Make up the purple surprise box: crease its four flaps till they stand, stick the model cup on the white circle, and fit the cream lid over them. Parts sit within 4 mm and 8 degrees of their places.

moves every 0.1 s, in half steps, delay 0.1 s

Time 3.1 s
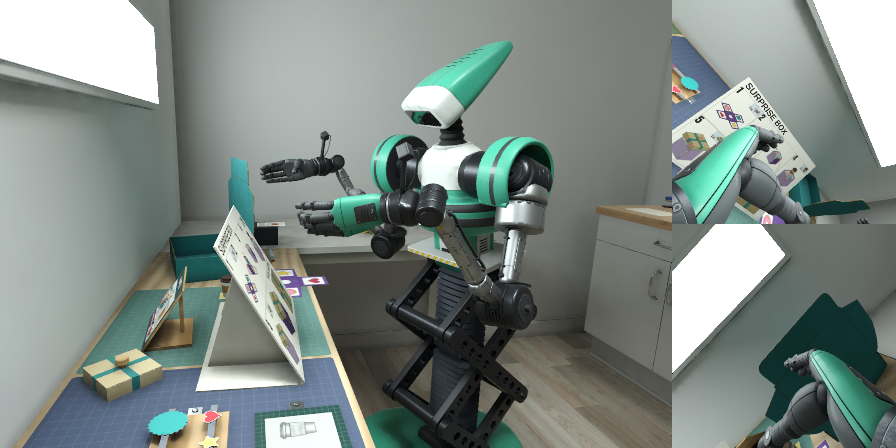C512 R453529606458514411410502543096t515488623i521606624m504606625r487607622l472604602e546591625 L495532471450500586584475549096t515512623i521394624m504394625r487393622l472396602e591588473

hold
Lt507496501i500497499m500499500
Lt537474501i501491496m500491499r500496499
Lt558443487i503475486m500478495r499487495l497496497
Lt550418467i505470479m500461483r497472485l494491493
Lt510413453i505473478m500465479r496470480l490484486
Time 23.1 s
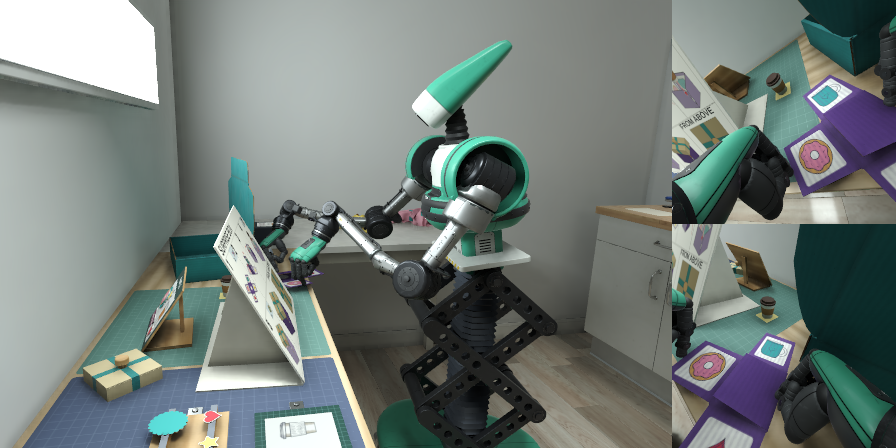C512 R452609596528590466416506446000t521544580i517546624m506544574r490540566l478538559e538577643 L477606555505600504585493553000t521456581i518457623m506456574r490460566l478462560e550587509

L493464512508500506500
L491462517510500505500e480490497
Ri499506502 L485464521512502507500i500501500e474484491
Ri499506502 L482468524511500507500i499494503e477484499
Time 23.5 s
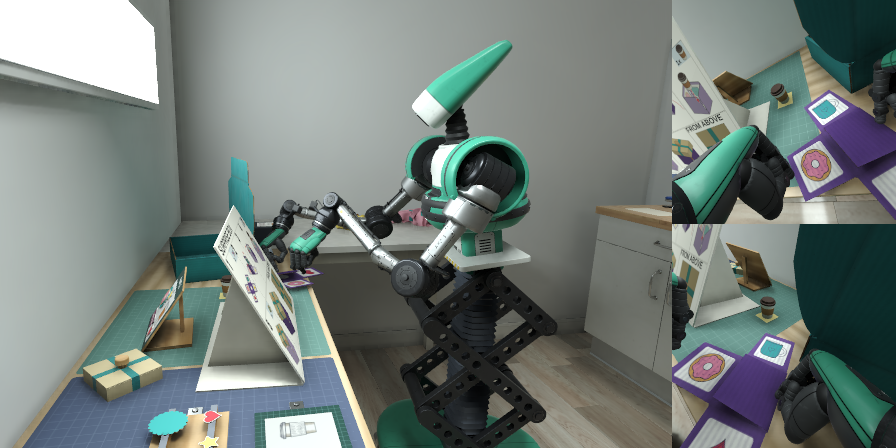C512 R452609596528590466416506446000t521544580i517547624m506544574r490540566l478538559e538578643 L475598558501599511585493552000t521456581i519461620m506456574r490460566l478462560e548585510

L481472528510500505500i499493503e475482505
Ri499507502 L481476533507500504500i499494503e470478505
L477482536507500504500i499496502e469476501
L479498535510500505500e478482496
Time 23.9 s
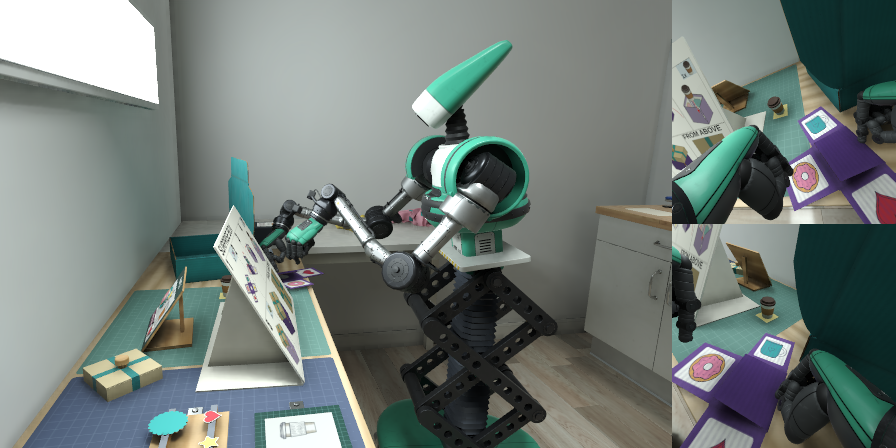C512 R452609596528590466416506446000t521544580i517547624m506544574r490540566l478538559e538578643 L472593563498599517585493552000t521456581i518455623m506456574r490460566l478462560e542581510

L481512528512500507500e493496496
Ri498507502 L488512516
Ri498508502
hold
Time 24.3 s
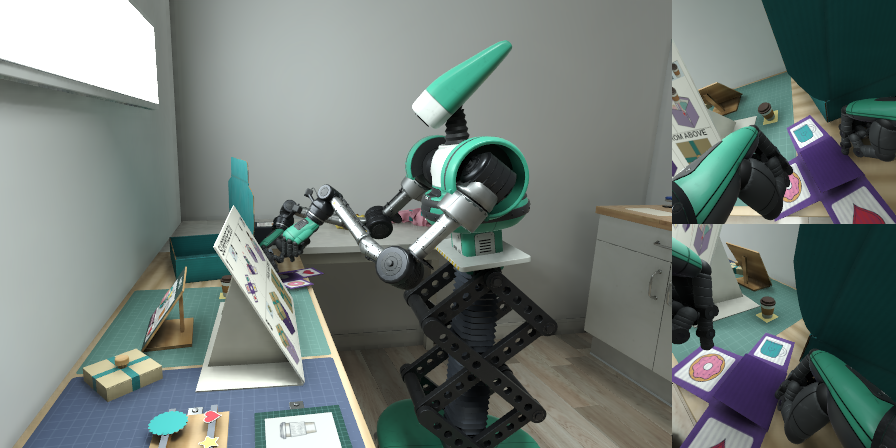C512 R452609596528590466416506446000t521544580i517547624m506544574r490540566l478538559e538578643 L467593570493597524586493551000t521456580i517453624m506456574r490460566l478462560e539579510

hold
R500506500 L517474472505500503500
R499504504i498509502 L532454445e505504446
R498504507 L534466440492500494500e484484438
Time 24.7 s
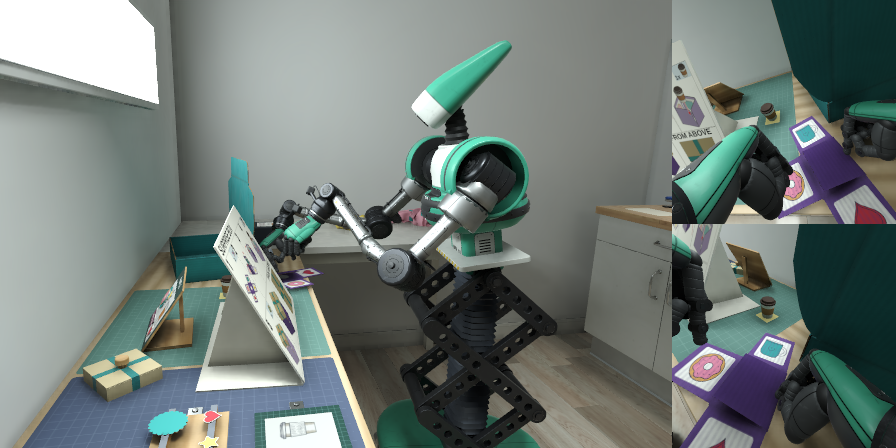C512 R452609596529590466416506445000t521544580i517547624m506544574r490540566l478538559e538578643 L470589567492596526586493551000t521456580i517453624m506456574r490460566l478462560e540580508

R496504507i498509502 L528492452479500485500e467468453
R494504508 L517504472480500487500e476476476
R494500508 Le489488491
R493490512505500503500
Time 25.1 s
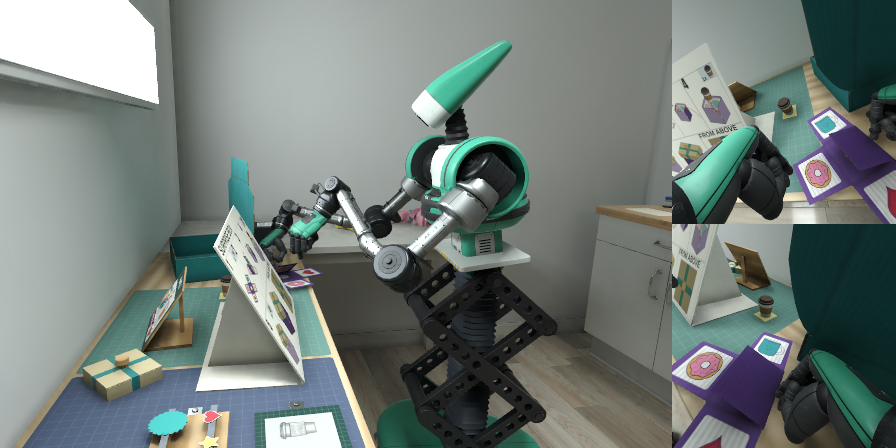C512 R451609598529590466416506445000t521544580i517549625m506544574r490540566l478538559e538577643 L475587558498599516585493552000t521456580i517453624m506456574r490460566l478462560e536576499

R489476520511500507500
R483456526519500513500i500501500
R481442533523502516500i500497499
R481436535520500511500
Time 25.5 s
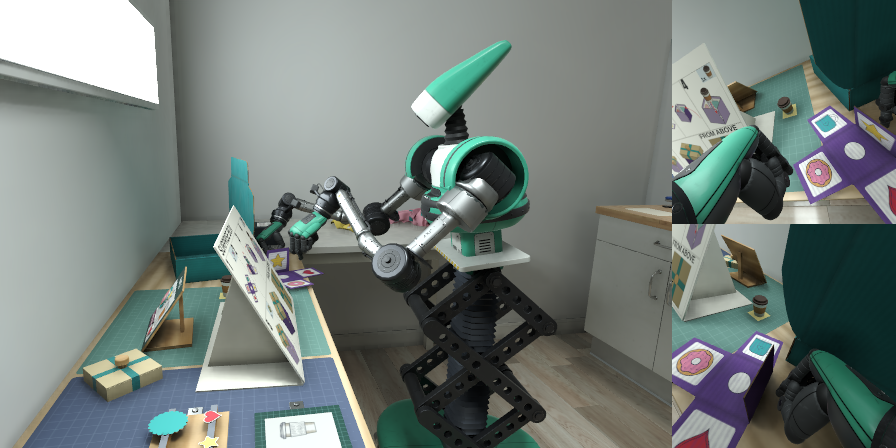C512 R448603602523594475416506446000t521544580i517550625m506544574r490540566l478538559e537575645 L475587558499599515585493552000t521456580i517453624m506456574r490460566l478462560e536576499

R481442533512500507500
R481454528
R486468523502500501500i500502501
R493482512
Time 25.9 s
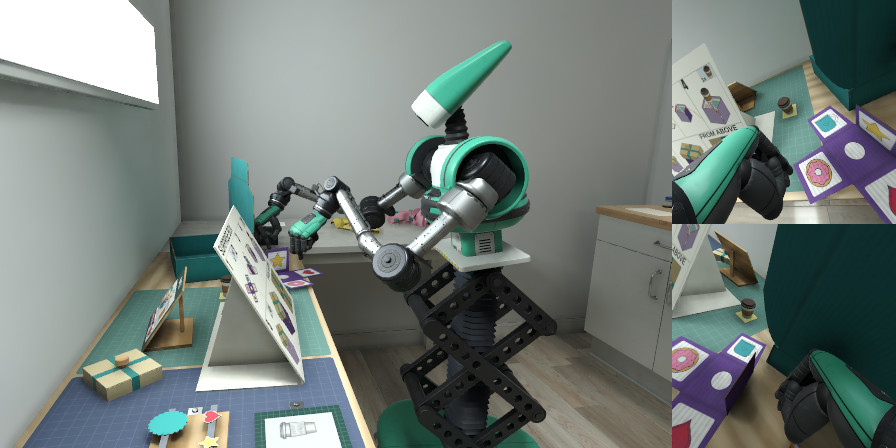C512 R444593609518597482415506447000t521544580i517547624m506544574r490540566l478538559e533570648 L475587558499599515585493552000t521456580i517453624m506456574r490460566l478462560e536575499

Ri500501500
hold
hold
hold
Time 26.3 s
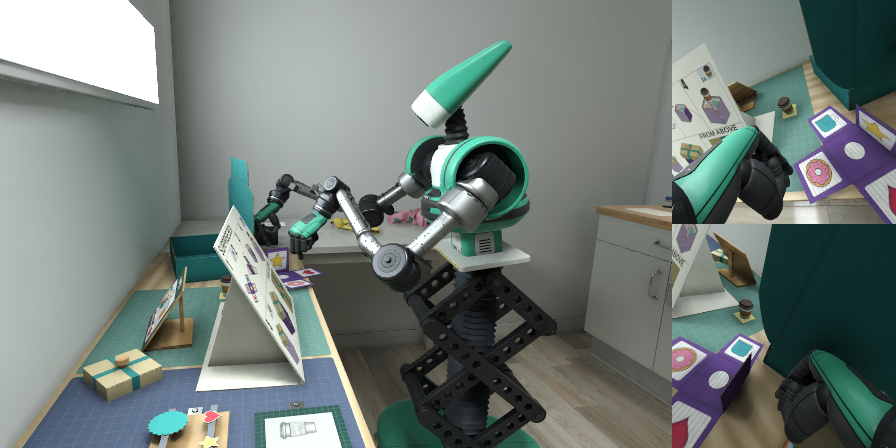C512 R443591611518597483416507447000t521544580i517547624m506544574r490540566l478538559e532568649 L475587558499599515585493552000t521456580i517453624m506456574r490460566l478462560e536576499

R526508505498506513500e544532516 L507516494493498506500
R554514507498514528500 L513532488486498510500
R570518511498516534500 L517542487483496511500
R569516509496516537500 L517540487483496511500
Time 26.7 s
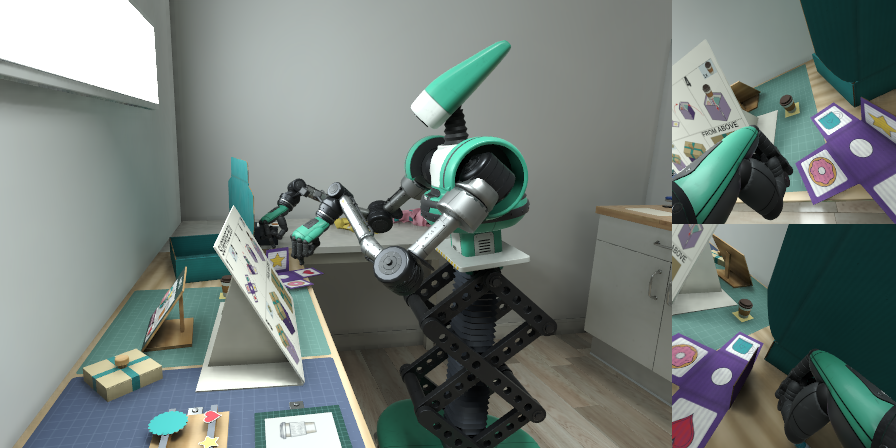C512 R448593611508598482413498451000t521544580i517548624m506544574r490540566l478538559e541574652 L476591557495599510585498553000t521456581i517453624m506456574r490460566l478462560e537577497

R566520505496516535500 L515542487483496511500
R563522500496516535500 L513540488484496511500
R555526488496516535500 L510538491488498508500
R549530475496516535500 L507536494493498504500
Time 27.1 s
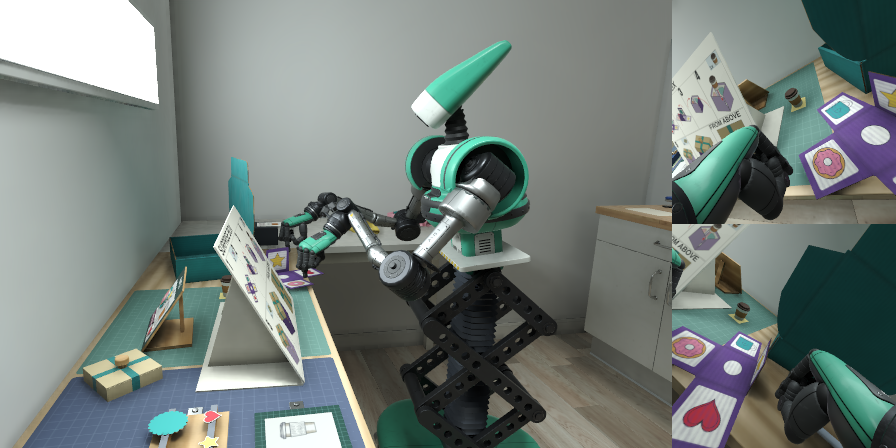C512 R462597612477595480412471463000t521544580i517548624m506544574r490540566l478538559e566582658 L479600553486599497583513555000t521456581i517453624m506456574r490460566l478462560e540579495

R544532466498516534500e607534439 L503532497
R539536463498516534500e601530426 L502528499
R532540466498514528500e585520427 L500524500
R523544470498510521500e563512440 L500520500
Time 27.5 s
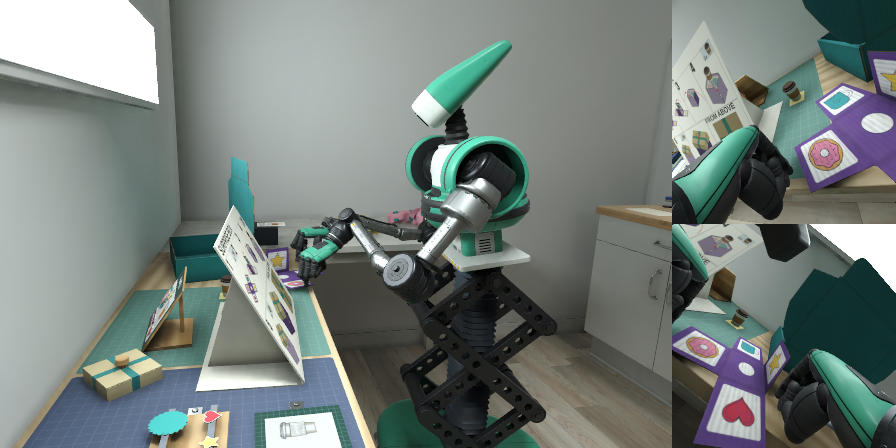C512 R470604605452586482418449473000t521544580i517548624m506544574r490540566l478538559e589589647 L480607553485599495582515555000t521456580i517453624m506456574r490460566l478462560e542580494

R510540478500506513500 L495510506
R502536487499502504500 L491504513
R498522494 L489500518
Ri499503501 L490500515
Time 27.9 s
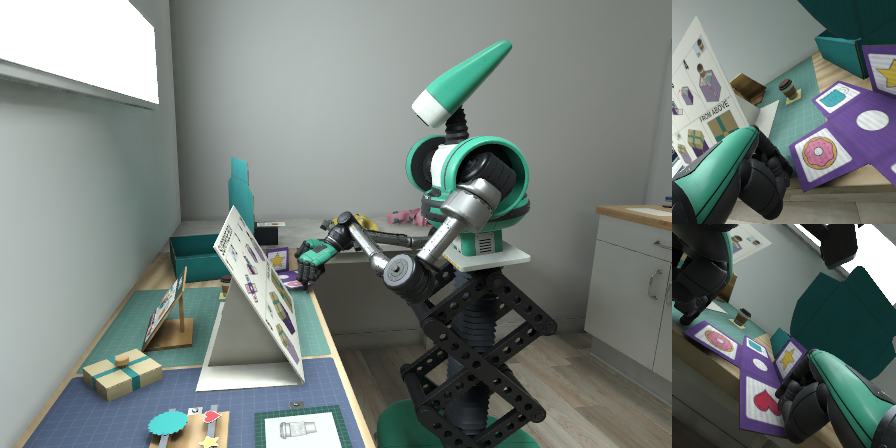C512 R471610601445582483422442477000t521544580i517548624m506544574r490540566l478538559e598591638 L478609554485599495582515555000t521456581i517453624m506456574r490460566l478462560e543581495

L495500510
Ri499503501
hold
hold
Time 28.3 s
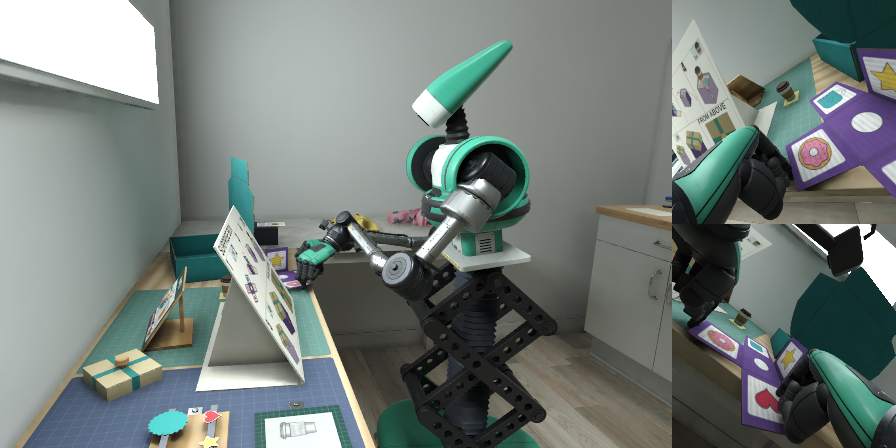C512 R472611601445582483422442477000t521544580i517551625m506544574r490540566l478538559e598591638 L478609556485599495582515555000t521456581i517452625m506456574r490460566l478462560e542580497

R498510501i500500501 L494500502500502500500
R498512499i500499500 L492500502
R498512499i500497499 L492494502
Ri501494498 L495488504502500501500
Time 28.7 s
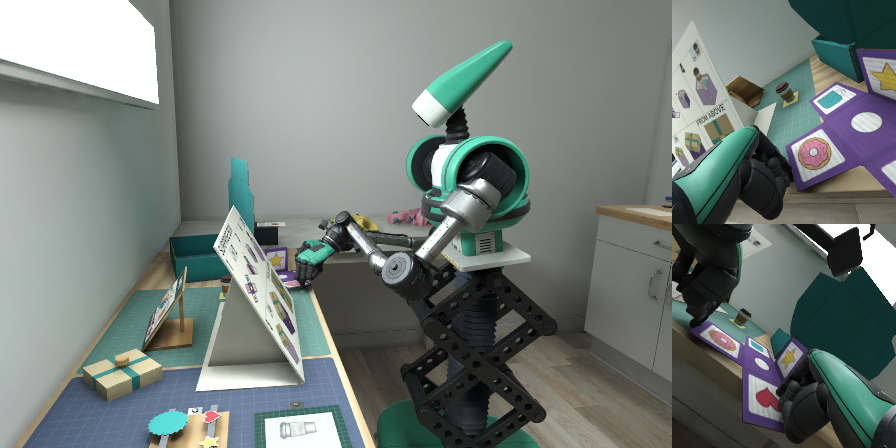C512 R472611601444581483422442477000t521544580i517551626m506544574r490540566l478538559e598591638 L477609556485599495583515554000t521456581i517452625m506456574r490460566l478462560e542580497

Ri501494498 L495482506505500503500
L496478507505500503500
L495472510505500503500i500501500e488492501
Ri501494498 L491470513507500502500
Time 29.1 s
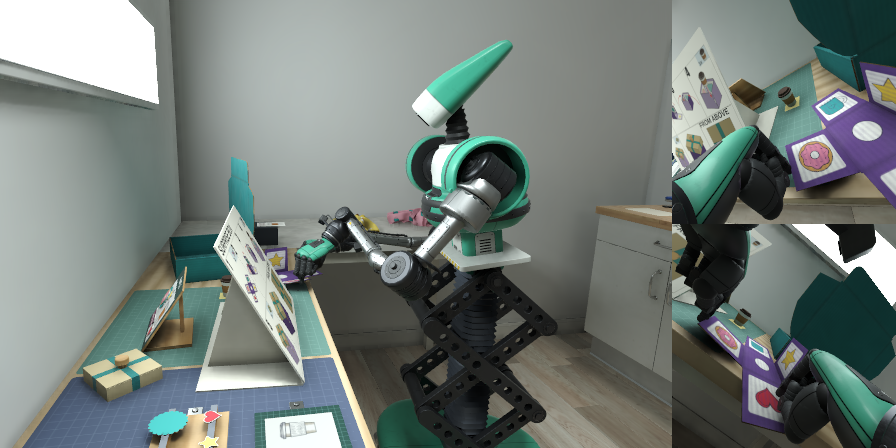C512 R472611601444581483422442477000t521544580i517551625m506544574r490540566l478538559e598591638 L476605557484599497582515555000t521456581i517452625m506456574r490460566l478462560e541580497

L488470516507502502500
Ri501493498 L487472519509502502500
L485472521510500499500
Ri501492497 L483474522513500494500
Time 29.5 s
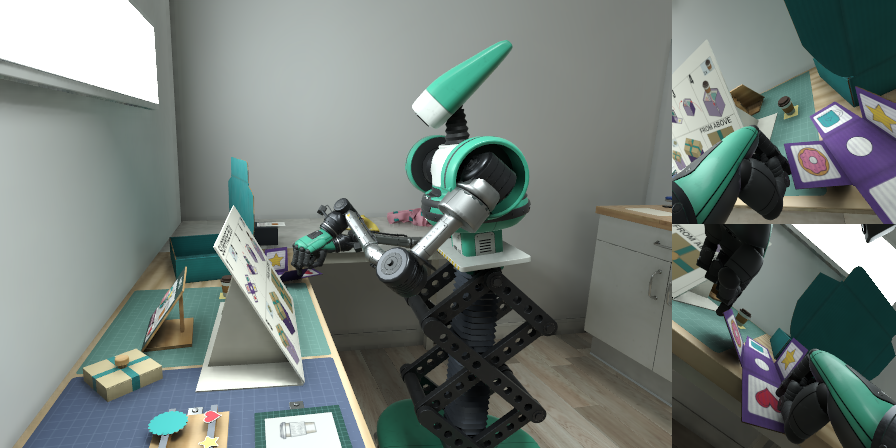C512 R472611601444581483422442477000t521544580i517550625m506544574r490540566l478538559e598591638 L474599560482598503582513555000t521456581i517452625m506456574r490460566l478462560e539578499

L482476522512502492500i500501500
L480478523512502492500
Ri501495498 L480482525513502494500
L481488527513502496500i500499500
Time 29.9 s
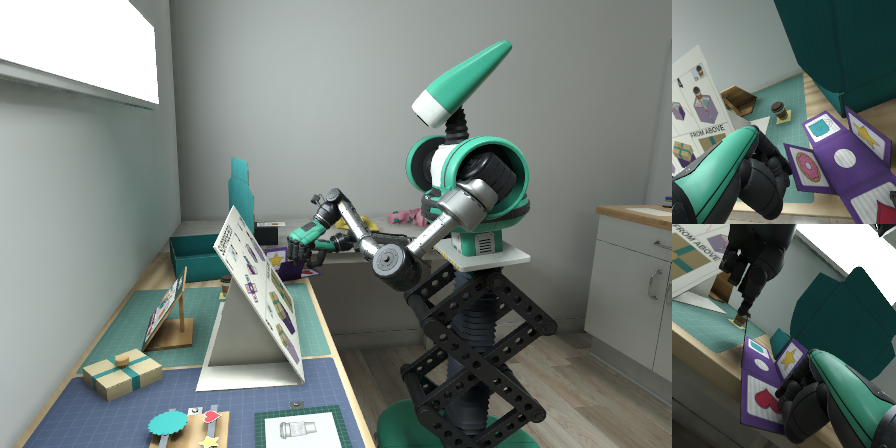C512 R471610601444581483422442477000t521544580i517548624m506544574r490540566l478538559e597591638 L471594565487598511583505555000t521456580i517453624m506456574r490460566l478462560e536577503

L479496527517504495500
L480502525517504493500
L486502515511502495500
Li500498501
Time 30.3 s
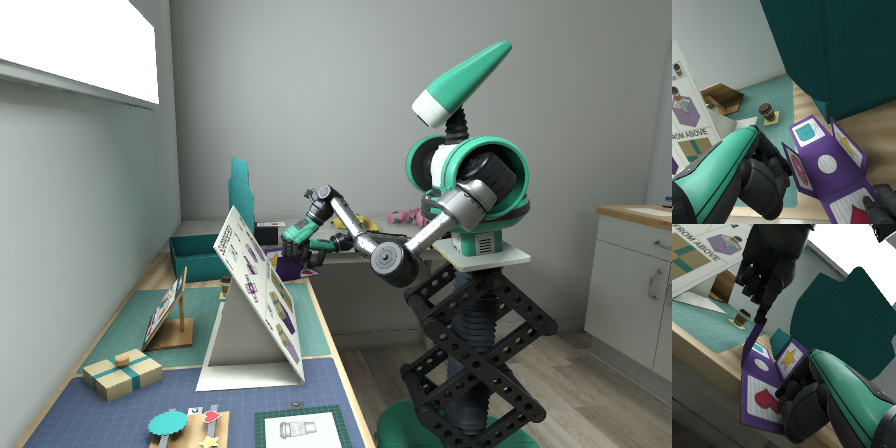C512 R471610601444581483422442477000t521544580i517548624m506544574r490540566l478538559e597591638 L467593571492597523585494553000t521456580i518455624m506456574r490460566l478462560e536576507

hold
Ri501496499
L498504501
L493512504504504501500
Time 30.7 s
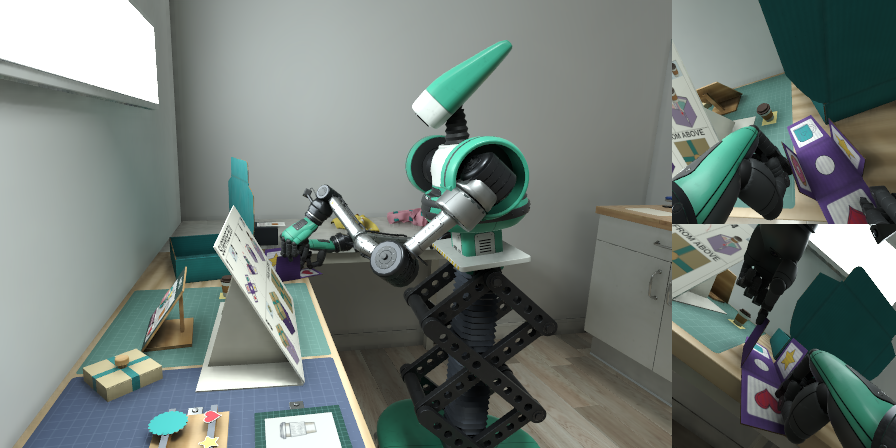C512 R471610601444581483422442477000t521544580i517548625m506544574r490540566l478538559e597591638 L466593571492597524584494553000t521456581i518453624m506456574r490460566l478462560e535576507

Ri501494498 L485522506507506504500
L485528506510504505500i499499500
L492526509511502507500
Ri501493497 L495522510511500507500e511510488
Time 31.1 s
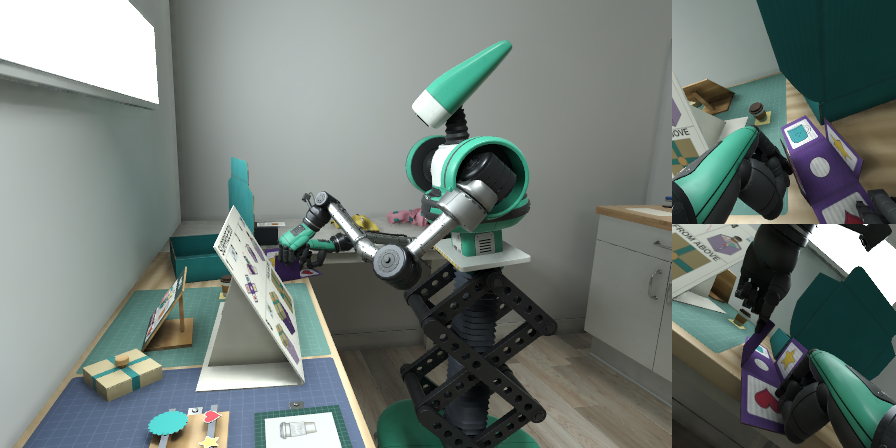C512 R471611601444581483422442477000t521544580i517549625m506544574r490540566l478538559e597591638 L464598573490595529586493550000t521456580i517453624m506456574r490460566l478462560e537577506

L495518510511500507500
L492518509512500507500
Ri500494498 L492518509515500508500
L494522508518500511500i499497501
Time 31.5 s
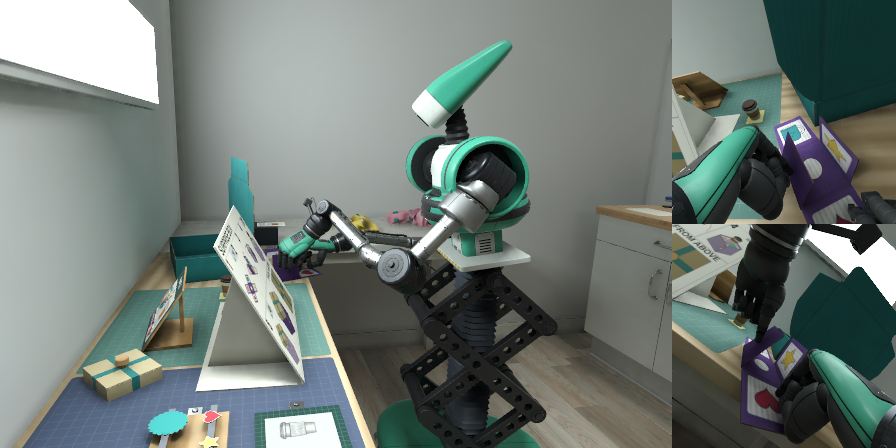C512 R471610601444581483422442477000t521544580i517550625m506544574r490540566l478538559e597591638 L463601575485592537587494550000t521456580i518454624m506456574r490460566l478462560e539579504

Ri501493498 L495524510518500511500
Ri501491497 L495526510512500507500i499496501
Ri501491497 L493526511
Ri501491496 L494526508
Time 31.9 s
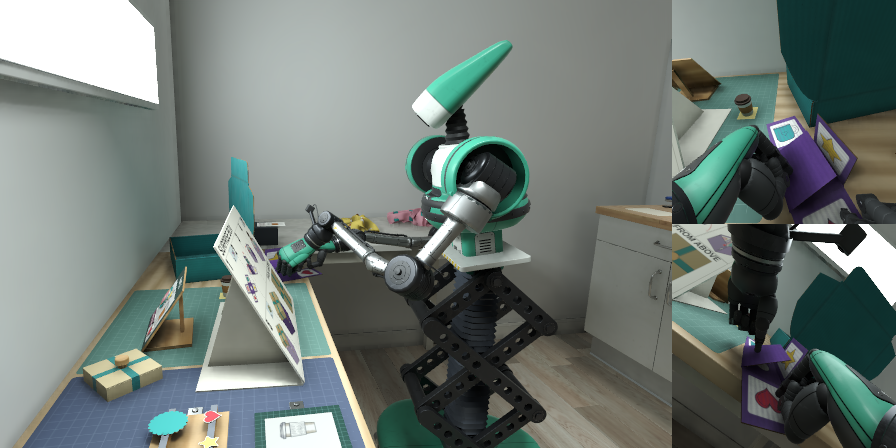C512 R471611601444581483422442477000t521544580i517549625m506544574r490540566l478538559e598591638 L461606577480586546587494549000t521456580i517453624m506456574r490460566l478462560e544583502

Ri501491497 L497522503i499496501
L498514501
hold
Ri502490496
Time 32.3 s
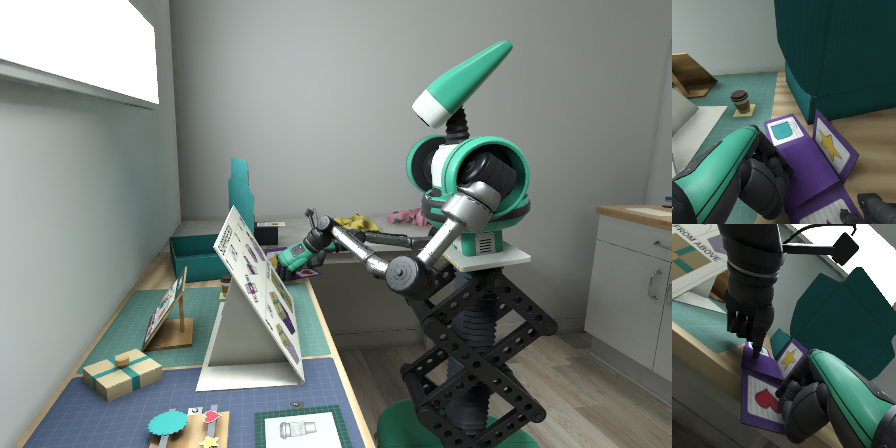C512 R471610601444581483422442477000t521544580i517549625m506544574r490540566l478538559e597591638 L461608578479586547587495549000t521456580i518454624m506456574r490460566l478462560e544583503

hold
Li499494502
Ri502490496
Ri502489496
Li499493502
hold
L502506499
